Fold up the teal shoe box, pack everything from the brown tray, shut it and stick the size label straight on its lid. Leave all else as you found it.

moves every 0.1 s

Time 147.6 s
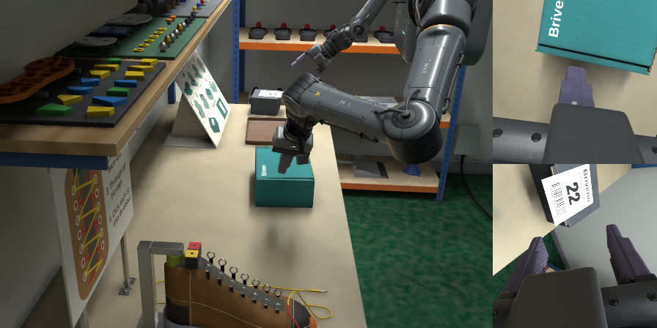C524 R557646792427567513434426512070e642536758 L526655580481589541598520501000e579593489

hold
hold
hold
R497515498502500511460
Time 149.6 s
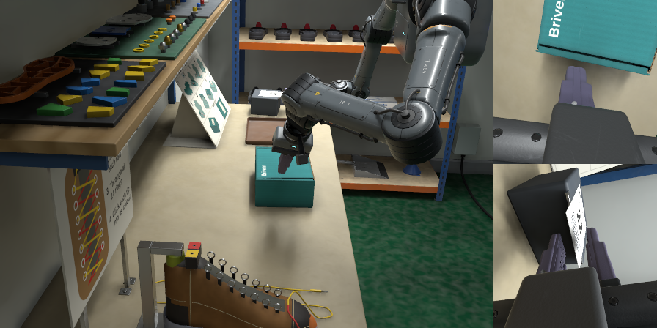C524 R544667790402514516486401502020e621593747 L526655580481589541598520501000e578593489

hold
hold
hold
hold
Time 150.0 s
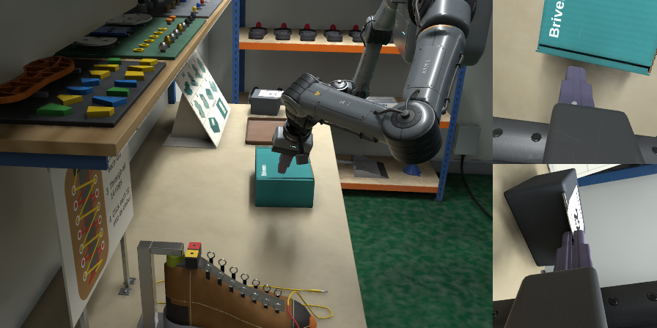C524 R544667790402513516487401502000e621594746 L526655580481589541598520501000e579593489

hold
hold
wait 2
R501502500
R506491499
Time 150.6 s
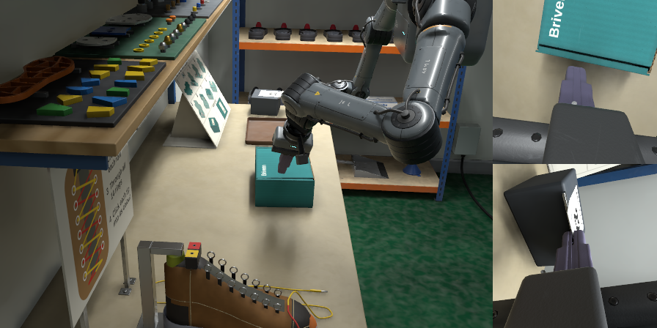C524 R544667790402513516487401502000e621594746 L526655580481589541598520501000e579593489

R512477498
R517463495
R514454489
R508463468500499500500
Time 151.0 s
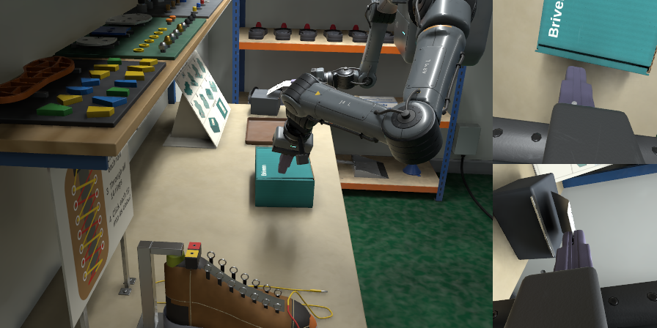C524 R550652787402514517486401502000e627573756 L526655580481589541598520501000e579593489

R501479444500498501500
R496491428500497501500
R494496425500497500500
R493498426500497500500
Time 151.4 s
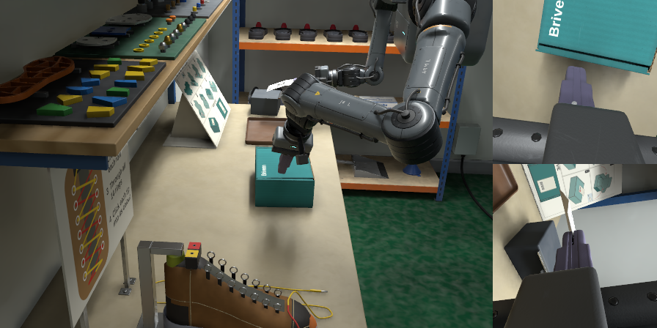C524 R549646759402514514486401502000e629566758 L526655580481589541598520501000e578593489

R493499425500497501500
R493500424500497501500
R494500424499497500500e504531489
R494500425499497500500e513536485
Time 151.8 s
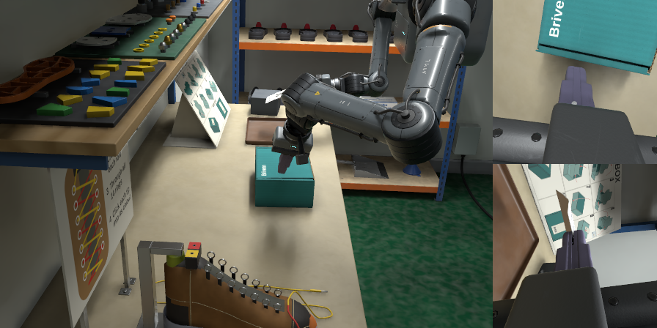C524 R546646730402514511486401501000e628576755 L526655580481589541598520501000e578593489

R495500426500497500500e518542479
R494499426e522547472
R494499426500497500500e523549465
R494499427
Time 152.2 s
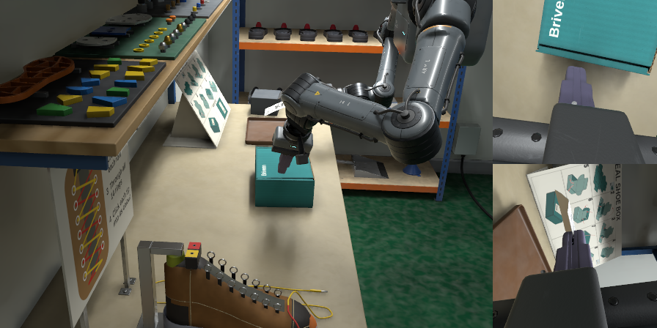C524 R543646692401514507486401501000e637597743 L526655580481589541598520501000e578593489

R494499427500497501500
R493499425500497501500
R494500426500497500500e506541443
R495502429
